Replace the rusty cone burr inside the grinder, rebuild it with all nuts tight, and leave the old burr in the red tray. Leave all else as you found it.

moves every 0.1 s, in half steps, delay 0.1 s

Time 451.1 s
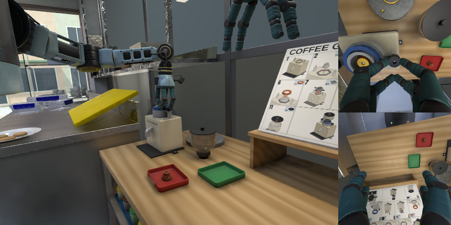C511 R543485347500600500463500593112t519434631i519566631m481566631r481434631e508453283 L493531446492600496543500410019t520517631i519482631m481495627r481506627e420478440

Lt500502500i500498500m500498500r500502500
Lt500504500i500496500m500496500r500504500
Lt499506500i500494500m500489502r500511502
Lt499507500i500493499m500487502r500513502
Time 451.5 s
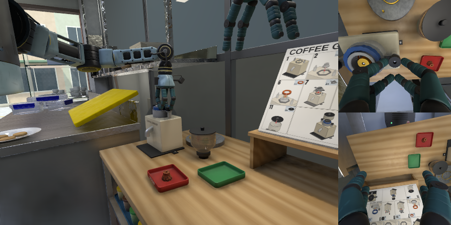C511 R543485347500600500463500593112t519434631i519566631m481566631r481434631e508453283 L493531447493600496543500410027t519523631i519480631m481488628r481512628e420478440

Lt499503500i500493500m500487503r500512503
Li500492500m500491502r500509502
L498490498
L498476498i500492501
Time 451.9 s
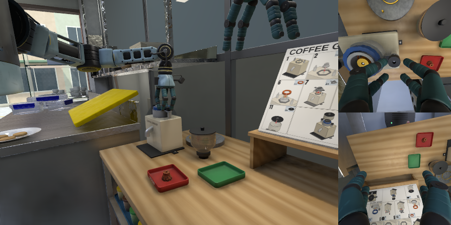C511 R544485347500600500463500593112t519434631i519566631m481566631r481434631e508453283 L493531446493600496543500410031t519525631i519477630m481478631r481522631e420478440

L498464498m500498500
L498458498i500494501r500501500
L500466498i500502500
L499478496i500505500
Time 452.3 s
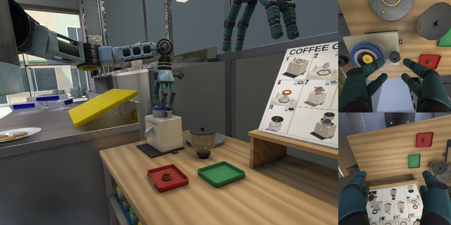C511 R543485347500600500463500593112t519434631i519566631m481566631r481434631e508453283 L492525447493600496543500410038t519525631i519471631m481476631r481523631e420476440

hold
hold
hold
L509494490502484498500t500508500i500493500m500492500r500509500
